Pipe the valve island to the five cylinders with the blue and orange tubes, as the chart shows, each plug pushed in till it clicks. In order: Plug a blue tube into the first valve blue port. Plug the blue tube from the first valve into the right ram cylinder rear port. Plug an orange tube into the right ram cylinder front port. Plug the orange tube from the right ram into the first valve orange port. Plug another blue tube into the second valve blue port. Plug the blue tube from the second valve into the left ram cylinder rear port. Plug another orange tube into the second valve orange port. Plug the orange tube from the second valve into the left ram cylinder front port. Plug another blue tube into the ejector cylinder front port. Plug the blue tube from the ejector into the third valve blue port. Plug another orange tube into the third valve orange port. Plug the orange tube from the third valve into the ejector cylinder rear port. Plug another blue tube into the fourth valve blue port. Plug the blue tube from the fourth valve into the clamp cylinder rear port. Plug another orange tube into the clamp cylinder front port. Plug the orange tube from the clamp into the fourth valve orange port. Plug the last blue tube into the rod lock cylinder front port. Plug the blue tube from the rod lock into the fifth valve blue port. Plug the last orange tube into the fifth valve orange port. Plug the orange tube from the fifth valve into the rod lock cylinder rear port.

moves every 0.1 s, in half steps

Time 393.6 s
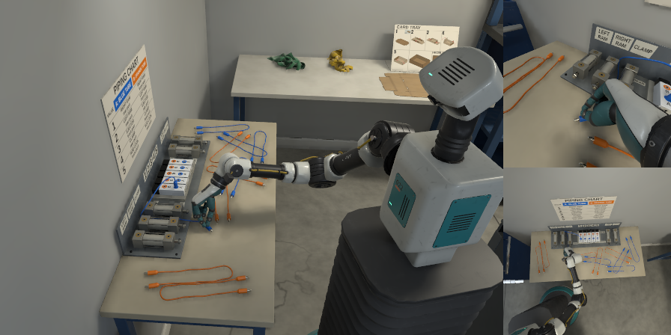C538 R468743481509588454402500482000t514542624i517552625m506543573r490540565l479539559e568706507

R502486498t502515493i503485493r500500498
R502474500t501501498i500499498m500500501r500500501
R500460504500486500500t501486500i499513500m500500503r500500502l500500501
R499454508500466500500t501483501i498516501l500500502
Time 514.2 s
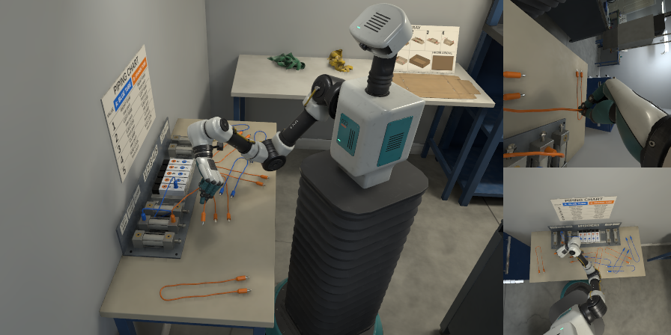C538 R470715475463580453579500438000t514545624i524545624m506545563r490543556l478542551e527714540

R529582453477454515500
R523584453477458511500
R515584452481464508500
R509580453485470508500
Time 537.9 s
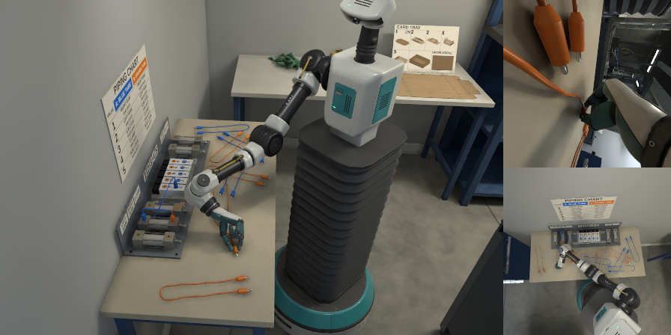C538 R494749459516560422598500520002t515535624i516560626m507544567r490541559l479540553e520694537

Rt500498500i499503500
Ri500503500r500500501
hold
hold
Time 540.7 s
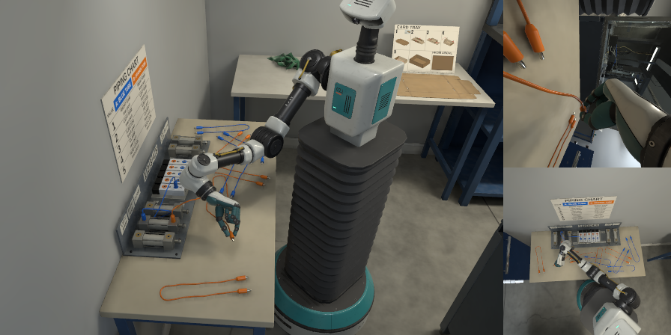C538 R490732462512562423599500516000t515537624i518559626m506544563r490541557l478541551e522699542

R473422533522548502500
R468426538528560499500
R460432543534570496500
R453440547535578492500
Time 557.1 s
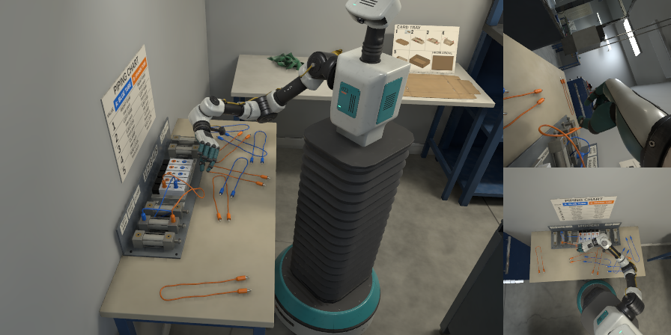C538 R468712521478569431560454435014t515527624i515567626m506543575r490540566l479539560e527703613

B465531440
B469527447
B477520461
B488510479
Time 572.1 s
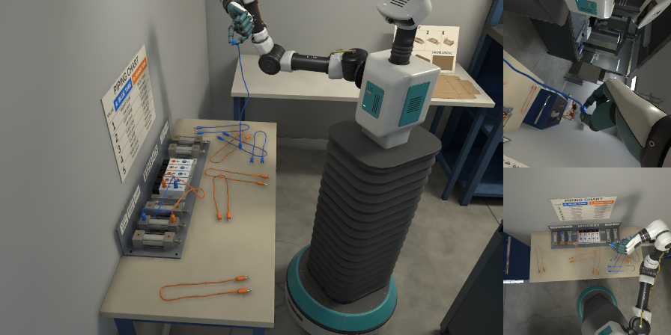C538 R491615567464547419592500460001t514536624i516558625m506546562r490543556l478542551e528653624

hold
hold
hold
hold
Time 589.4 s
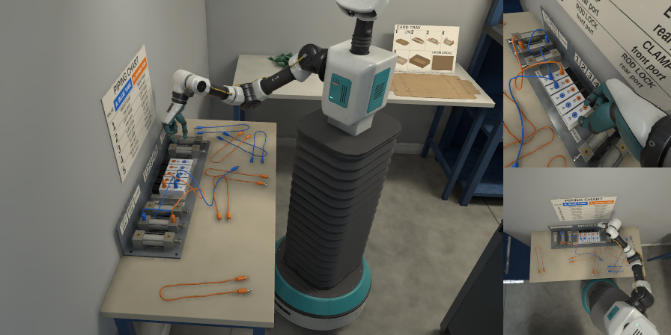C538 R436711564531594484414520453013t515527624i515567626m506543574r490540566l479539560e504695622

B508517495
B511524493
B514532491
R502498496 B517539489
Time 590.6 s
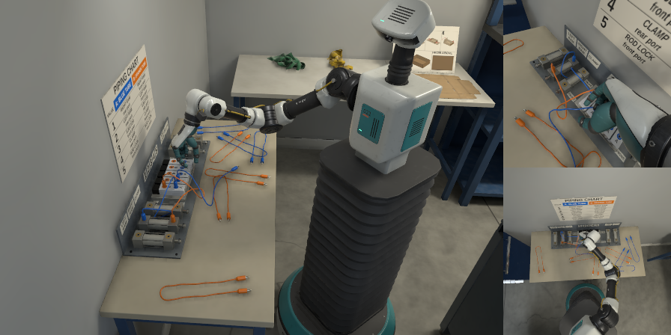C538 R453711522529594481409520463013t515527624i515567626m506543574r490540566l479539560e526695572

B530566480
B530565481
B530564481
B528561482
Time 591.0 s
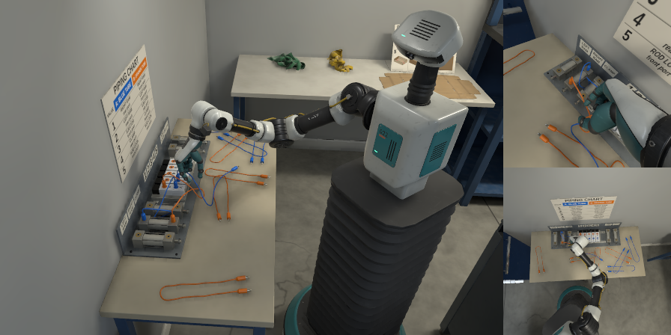C538 R458711501528594479407520469013t515527624i515567626m506543574r490540566l479539560e535695547

B526558483
B525555484
B523549485
B520544487
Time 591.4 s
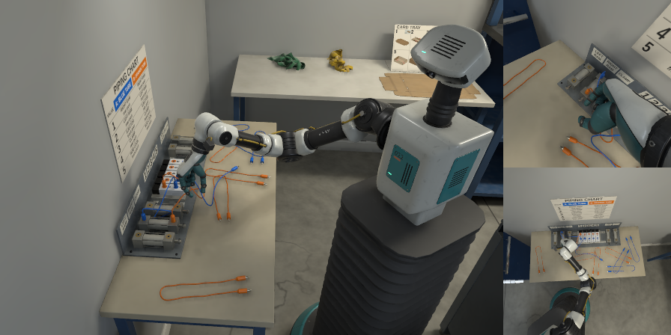C538 R462711483527594478406520473013t515527624i515567626m506543574r490540566l479539560e541695526

B517538489
B514532491
B511526493
B508519494
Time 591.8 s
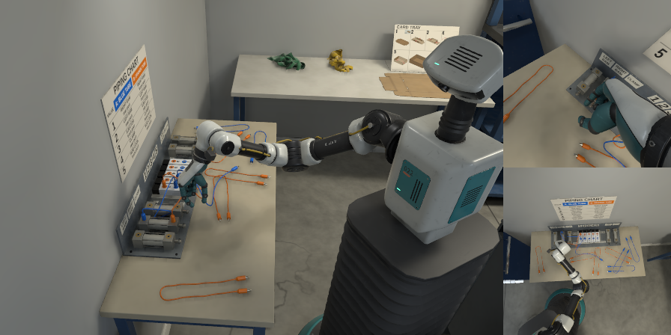C538 R464711472526594477405521476013t515527624i515567626m506543574r490540566l479539560e545695513

B505511496
hold
hold
hold
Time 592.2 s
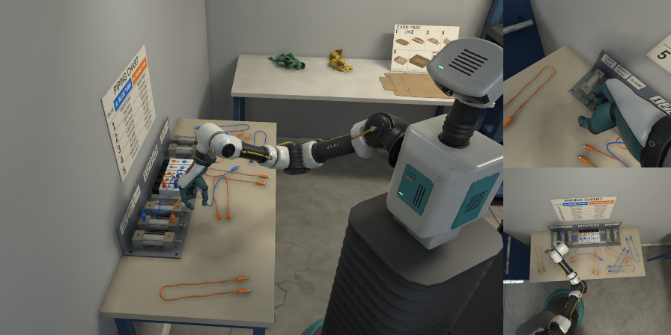C538 R465711470526594477405520476013t515527624i515567626m506543574r490540566l479539560e545695510

hold
hold
hold
hold
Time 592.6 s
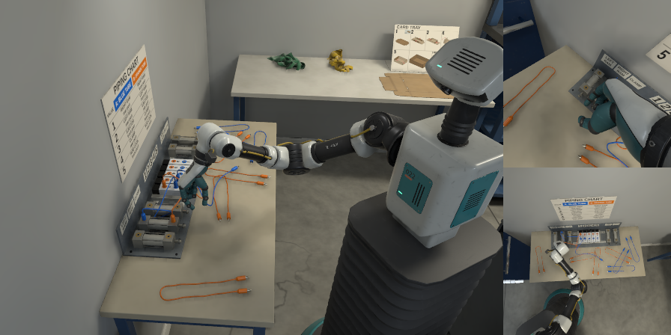C538 R465711470526594477405520476013t515527624i515567626m506543574r490540566l479539560e545695510

hold
hold
hold
hold
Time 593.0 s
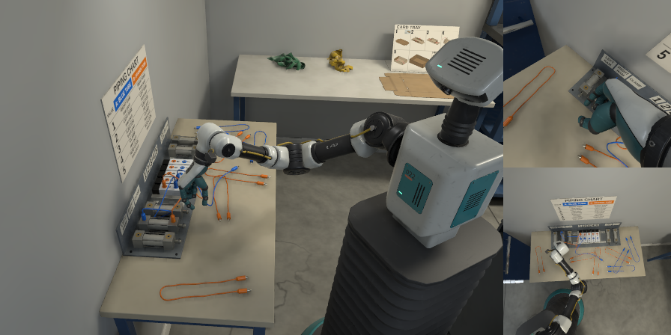C538 R465711470526594477405520476013t515527624i515567626m506543574r490540566l479539560e545695510

R504496502506506503500
R507498511517512506500
R514508539533524510500
R520516570548532513500
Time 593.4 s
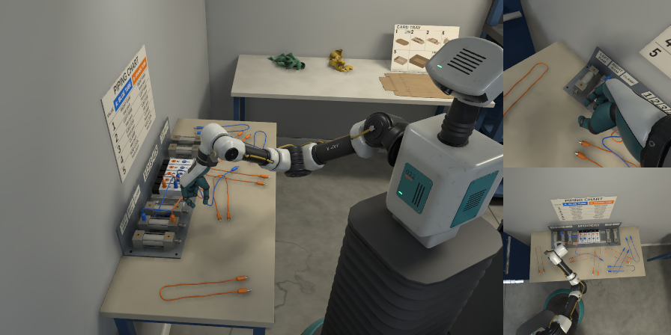C538 R465712474521597486403519487013t515527624i515567626m506543574r490540566l479539560e547697509

R527526602555538510500
R530530623557540508500
R531534635555538504500
R529534638550534498500
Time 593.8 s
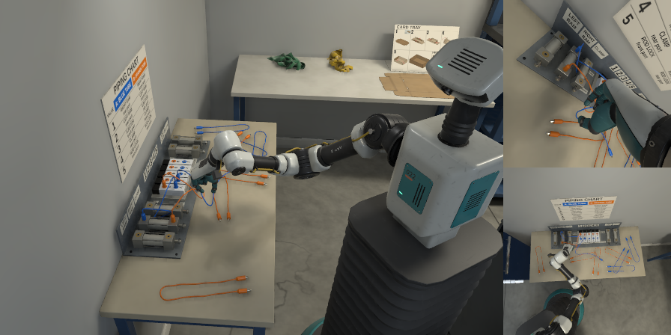C538 R470718498515597517402512518013t515527624i515567626m506543574r490540566l479539560e554701513

R527536638548532495500
R528536640547532493500
R527536638547530491500
R525536638547532487500
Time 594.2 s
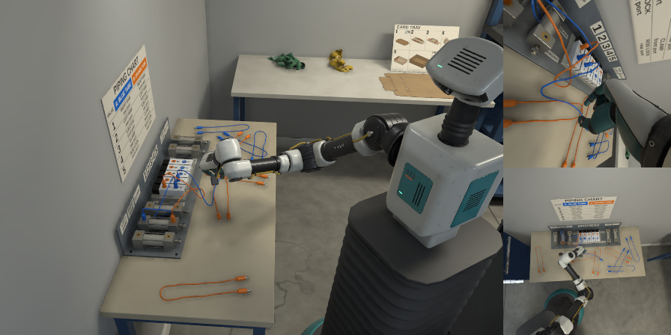C538 R476725526526587542409507542013t515527624i515567626m506543574r490540566l479539560e560700520

R525540636548534483500
R525544632548534481500
R526548612540528479500
R526550590530522483500
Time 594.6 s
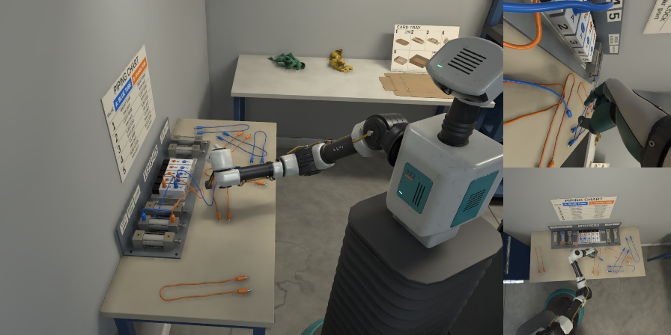C538 R481733553547567557422502562013t515527624i515567626m506543574r490540566l479539560e558702516

R522542556519512490500
R517530530
R511514511
R506504503
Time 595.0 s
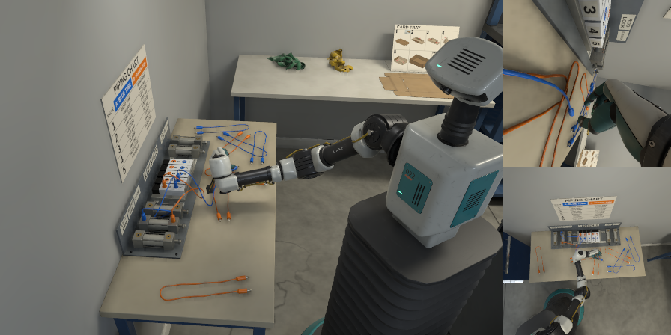C538 R485740561553560560425500566013t515527624i515567626m506543574r490540566l479539560e557703514

hold
hold
R511506505500502500500
R517516512500504500500
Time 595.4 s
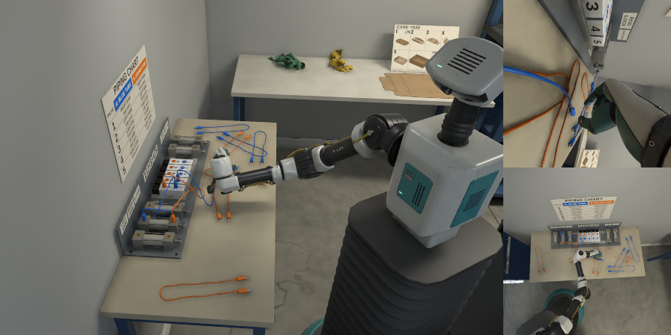C538 R486741562554560559426500567013t515527624i515567626m506543574r490540566l479539560e558703514

R522524516500504500500
R520524514498504502500
R515524510
R509520505
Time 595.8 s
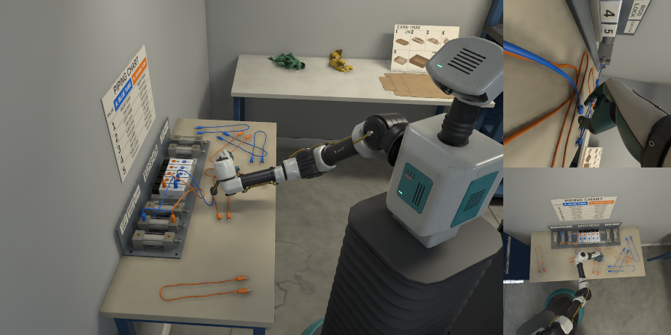C538 R489747565555561558427500569013t515527624i515567626m506543574r490540566l479539560e560703515

R504516500
R502510498
R502504498
hold
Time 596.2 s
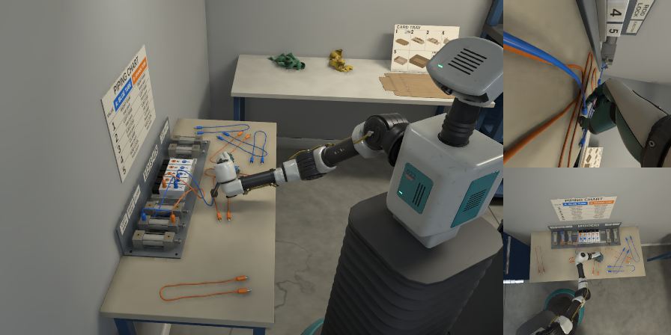C538 R489749565554561558427499569013t514527624i515567626m506543574r490540566l479539560e560704514

hold
R502498500t501499500
R502494500500500498500t501505500i501494500
hold
Ri500493499
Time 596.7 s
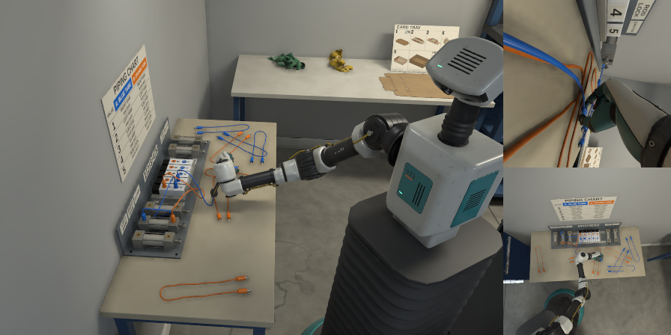C538 R489749565555560558427500569007t515531624i516562626m506543574r490540566l479539560e559704514

Rt500504500i501493499
Ri501495500
Rt500499500i500499500
Rt501509497i501491496m500500498r500500499l500500499
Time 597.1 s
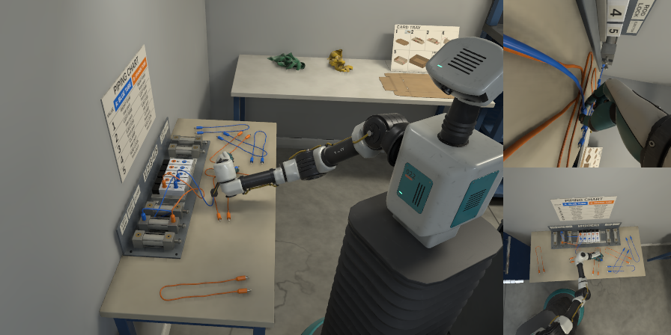C538 R489748565555560558427500569004t515532624i516558626m506543574r490540566l479539560e560704514

Rt502520493i503482492m500500497r500500497l500500497
R502496498m500500497l501500497
Rt501511497i501491497m500500497r500500497l501501497
Rm500500497r500500497l501501497
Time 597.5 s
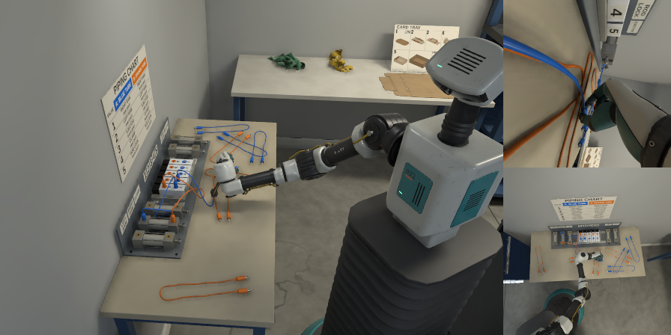C538 R489749565555560558427500569002t515534624i516557625m506544570r490540562l479539556e560704514

Rm500500497
Rm500500497r500501497l500500498
hold
Rt501505498i501495498m500500499r500500499
Rt500499500i500499500m500500502r500499501l500500501
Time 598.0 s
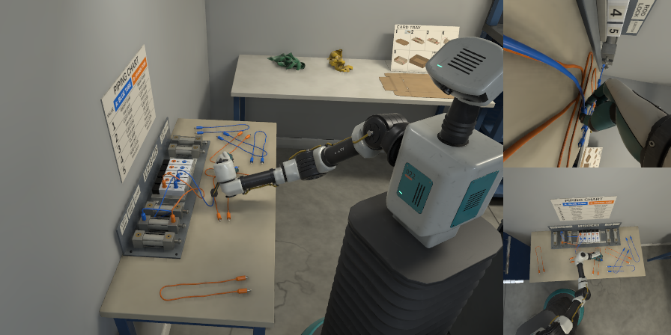C538 R489748565555560558427500569003t515533624i516558625m507544567r490541559l479540553e560704514

Rt500498500i500502500
Rm500500501r500500501
hold
R502492498
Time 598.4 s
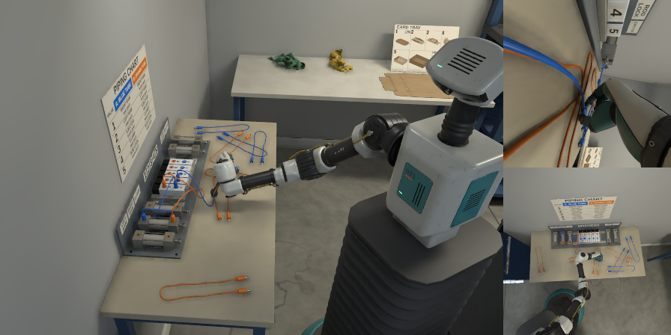C538 R489748565555560558427500569006t515531624i516560625m507544569r490540560l478540554e560704514

Rt500505500i500497500m500500505r500500506l500499505
Rt500504500
Rt500500501i499500500
Rt501509497i501492497m499500500r500501500l501501500
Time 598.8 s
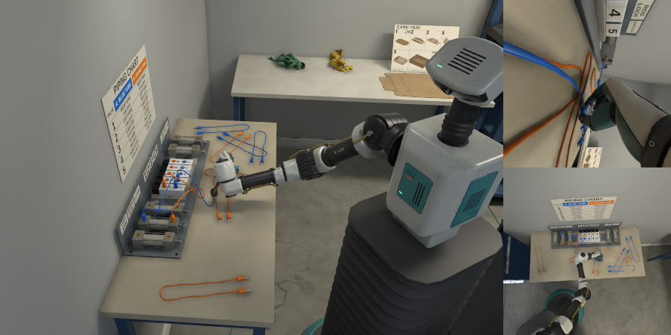C538 R489748565555560558427500569004t515532625i516559625m507544574r490540566l478539559e560704514

Rt502519493i503482493m500500497r500500497l501501498
Rt503526489i505476489
Rt503524490m500500497r500500497l501500497
Rt503524490i505475489m500500497r500500497
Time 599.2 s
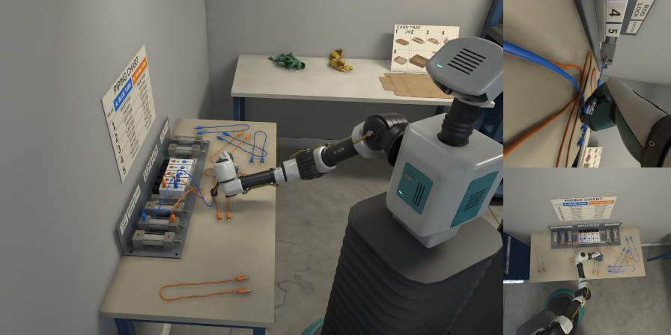C538 R489748565555560558427500569001t515535624i516558625m507544571r490540563l479540557e560704514

Rm500500497r500500497l500500498
Rm500500497r500500497l500500498
hold
Rt502519493i504481492m500500498l500500499
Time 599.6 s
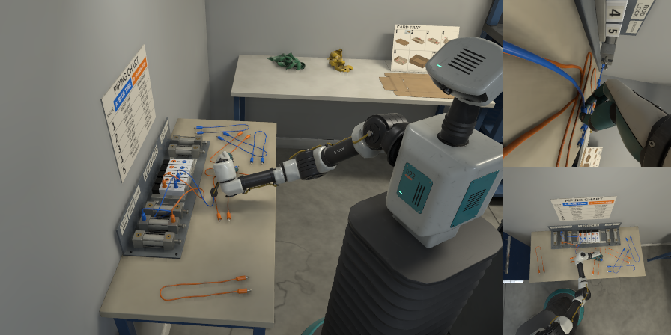C538 R489748565555560558427500569001t515535624i516558625m507544567r490540559l479540554e560704514

Rt500506498i501493498m500500501r500500501
Rt500499500i499501500l500500501
Rt501497500i497503500
R502496500t501495500i499505500
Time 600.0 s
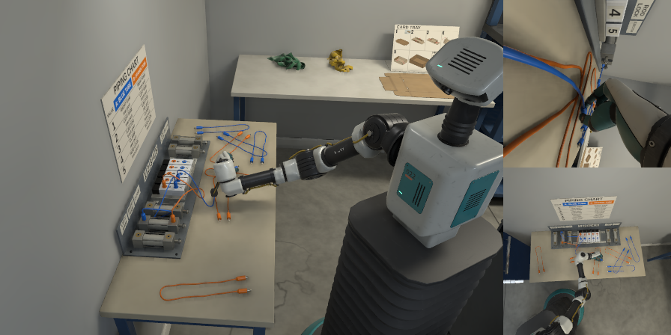C538 R489748565555560558427500569005t515533624i516560626m507544568r490540560l479540555e560704514

Rt500495500i498505499m500500502r500500502l500500502
Ri499504500m500499504
Rt500499500r500500502
Rm500499503r500500502l500500502
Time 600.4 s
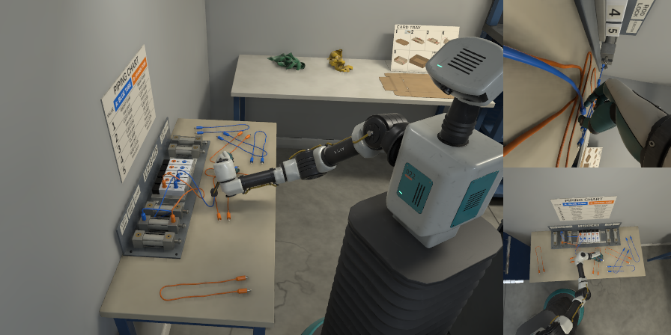C538 R489748565555560558427500569011t515528624i515565625m507543572r491540563l478540556e560704515

Rm500500502r500500502
Rr500500502l500500502
Rr500500502
hold
Rl501499501
R504496498498496502500
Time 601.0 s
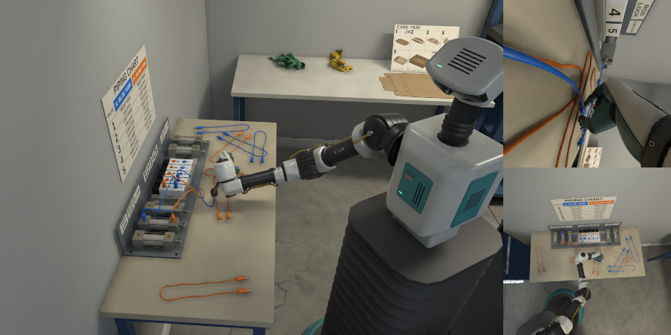C538 R489748565555560558427500569011t515528624i515565625m507543573r491540566l479539559e560704515

R504496496494486505500m500500501
R504496498493480507500
R506496497493482507500
R504494498494488505500
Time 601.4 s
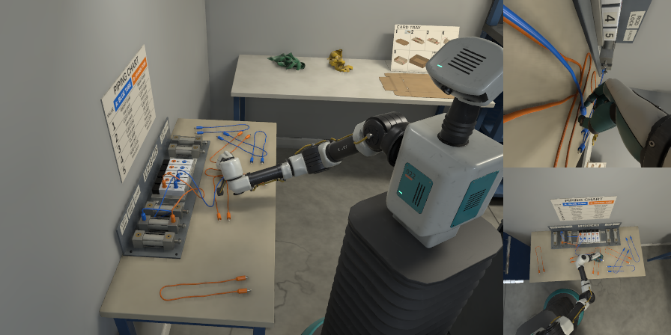C538 R489748564545565561420500560011t515528624i515565625m507543574r491540566l479539560e566703522

R502496496
hold
hold
R502496498t500504500i500495500
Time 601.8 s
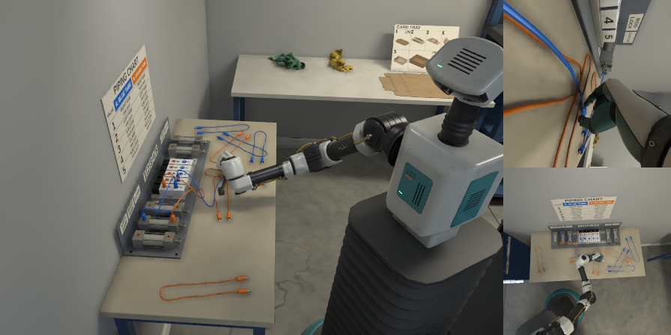C538 R489748564544566561419500558011t515529624i515565626m507543574r491540566l479539560e567702523

hold
Rt500504500i500494500
Rt500503500i501494500
Rt500503500i501494500
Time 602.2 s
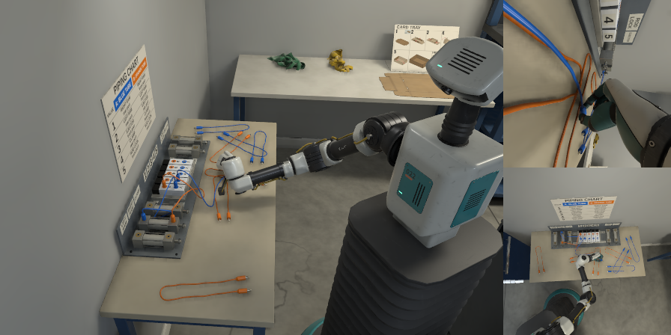C538 R489748564544566561419500559004t515532624i516559626m507543574r491540566l479539560e567702523

Rt500503499i501495498
Rt501514495i502486494m500500497r499501498l500501498
Rt503523491i504478490r500500497l500500497
Rt503526489i505476488m500500497r500500497l501500497
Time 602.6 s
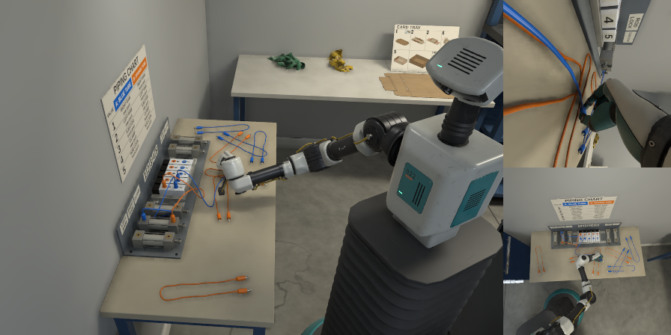C538 R489748564544566561419500559001t515534624i516556625m507543572r490540563l479539557e567702523

Rm500500497r500500497l501500497
Rt503525490i505476488m500500497r500500497
Rm500500497r500500497l500500498
Rt502518494i503483493m500500497r500500497l500500498
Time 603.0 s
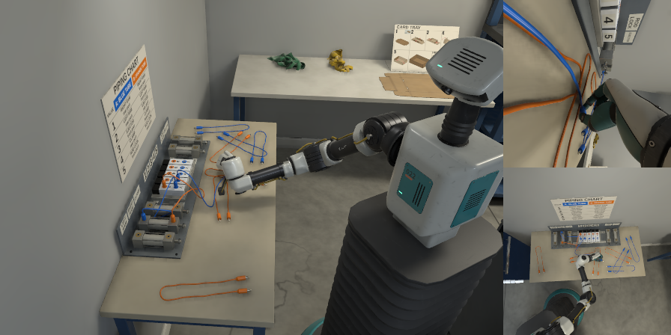C538 R489748564544566561419500559001t515534624i516556625m507544568r491540560l479539554e567702523

Rt501511497i502490497
Rt500504499i500496499m500500501r500500501l500500501
Rt500499500i500501500
Rt500497500i500502500
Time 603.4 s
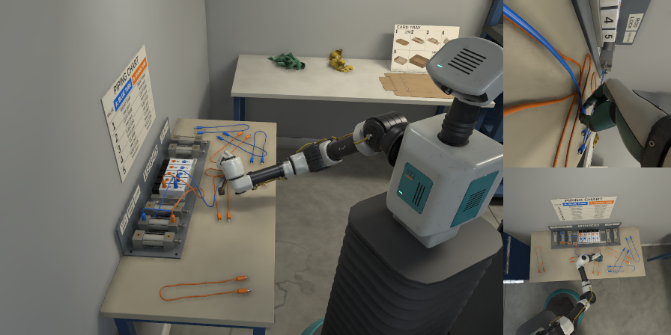C538 R489748564544566561419500559004t515532624i516558626m507544568r491540560l479539555e567702523

Ri500502499
hold
hold
Rt500501500i499502500m500500502r500500502l500500502
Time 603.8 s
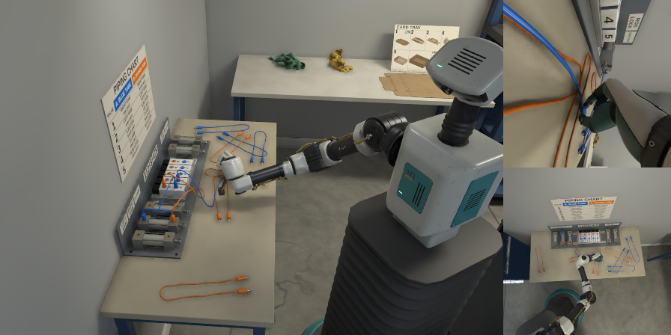C538 R489748564544566561419500559006t515531624i516560625m507544569r491540560l479539555e567702523

Rt500504500i500498501m499500506r499500506l500500505
Ri500498501
Rt500504500i500496500r500501503
Rt501504499i501495498
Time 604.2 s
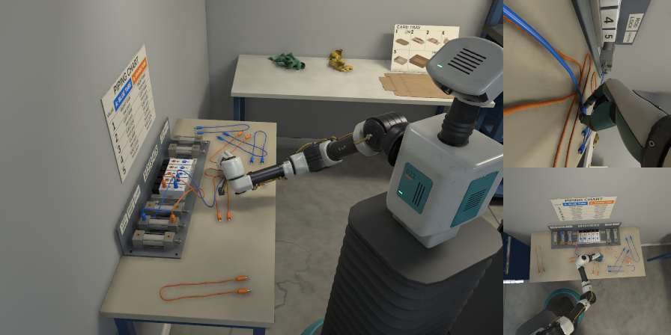C538 R489748564544566561419500559003t515533624i516559626m506544574r490540566l478539560e567702523

Rt502514495i503485494m500500497r500501498l501500498
Rt502523491i504477490r500500497
Rt503525490i504476489m500500497r500500497l501500497
Ri503475488m500500497r500500497
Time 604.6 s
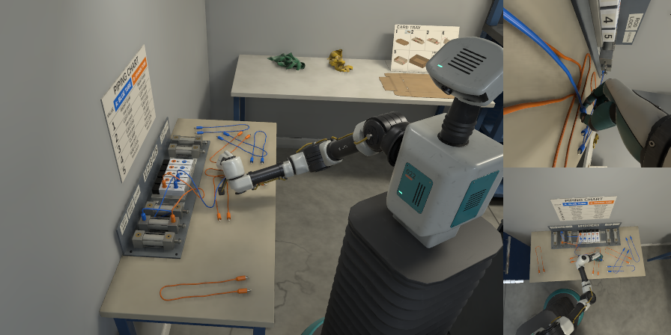C538 R489748564544566561419500559000t514535624i518557625m506544571r490540563l479539557e567702523

Rt505524490m500500497r500500497l500500498
Rm500500497r500500497l500500498
Rm500500497r500500497l500500498
hold
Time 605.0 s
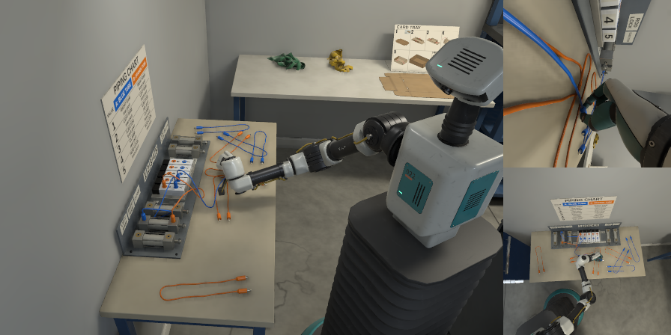C538 R489748564544566561419500559000t514535624i517557625m506544567r490540559l479539554e567702523

R502490498t506524490i504476489m500500497r500501497l500501498
R502478496
R497454494m500500497l500501498
R495424491m500501498r499501499
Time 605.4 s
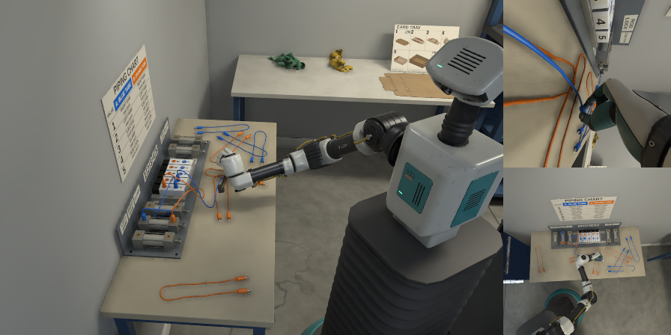C538 R489743564544566561419500559000t516535624i516557625m506544564r490541557l478541552e567701525

R488402483
R483390474m500501499r500501499l500501499
R476388466500500500500
R470386461t501522491i504479491r500501499
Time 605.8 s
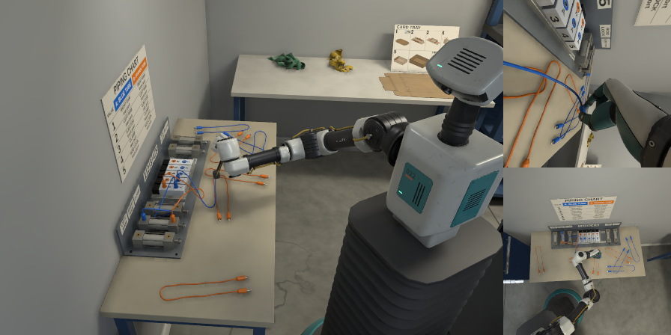C538 R485722558544566561419500558001t517535624i516557625m506545563r490542556l478542551e563693530

R467390459t502525490i505477489
R463392458t500518493i503483493
R461394458t500510497i502490497
R457394458
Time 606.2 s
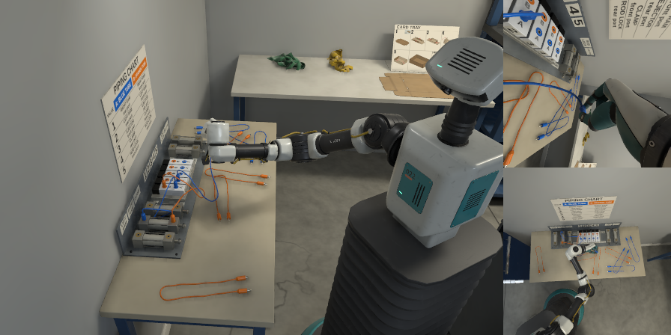C538 R477701551544566561419500558002t516535624i516558625m506545563r490543556l478542551e552692522

R455396459t500512496i502488495
R453396459500500500500t500515495i502485494
R451394461492500505500t501518494i503483493
R452392463483500512500t501519493i503482493
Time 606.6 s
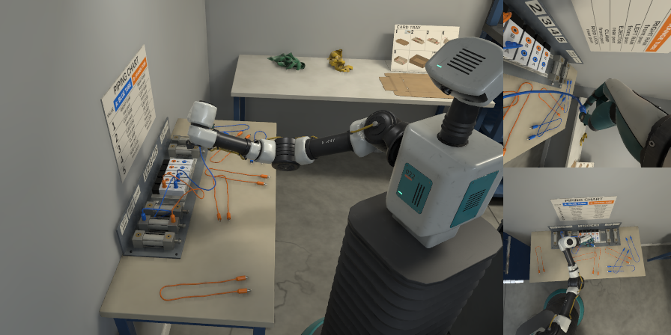C538 R467681543543569558419501559002t516535624i516557625m506545563r490543556l478542551e536686505

R454392465470502521500i503481493
R456392465459504529500t501512496i502488496
R453398461450508536500t501514496i503486495
R449408453442512543500t501517494i503483493
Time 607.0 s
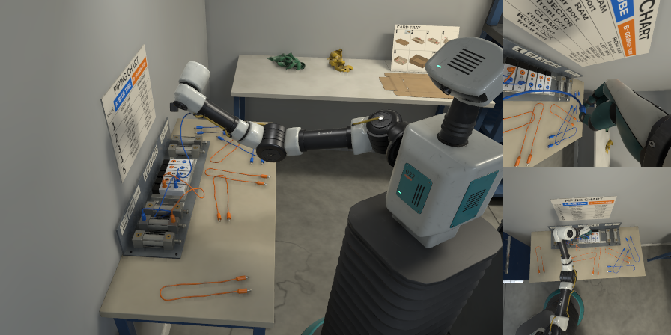C538 R456662534529590533421502562002t516535624i517558626m506545563r490543556l478542551e524668495

R447434441439514547500t501519493i503481492
R446470430437518549500t502522491i504478490
R447506421437522551500t502524490i504476489
R449528417440524555500t503525489i505475488
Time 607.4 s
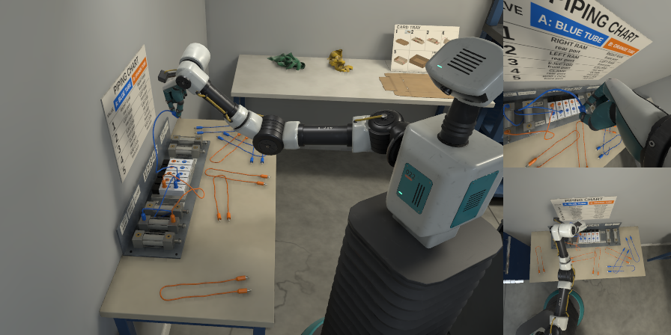C538 R444658519497599490429505570001t516536624i517557625m506545563r490543556l478542551e521660494

R452540415444524555500
R454546415449526552500
R454550411457526545500
R453552407466524538500
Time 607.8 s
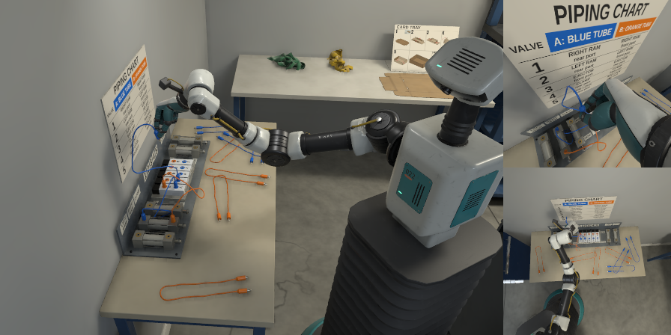C538 R432667501462585463440507580000t516536624i516557625m506545563r490543556l478542551e528676499

R451550405477522529500t502521491i504478490
R451552407488522517500t501513495i503485494
R454560411495518509500t500510497i501489496
R463570418498514504500t501514496i501486495
